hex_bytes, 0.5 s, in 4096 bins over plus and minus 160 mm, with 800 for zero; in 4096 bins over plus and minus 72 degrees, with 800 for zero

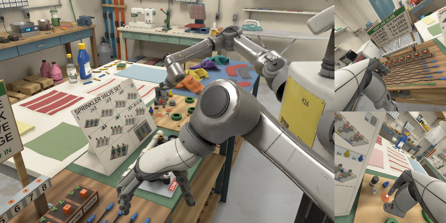R -27 624 1297, 0 100 0, -58 0 82, 12, tips 15 31 134, 16 70 135, 6 47 80, -11 44 71. L -14 388 383, 0 100 0, 100 0 4, 104, tips 9 10 133, 25 -112 135, 7 -113 135, -11 -113 131. Base. Camera 1567, 0 46 89, 100 -1 0

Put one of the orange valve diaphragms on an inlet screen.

725A319C5801802861E2B8008008008008008008008008008008008008057FD800800800800000800800800800800800800800800800800800800800800
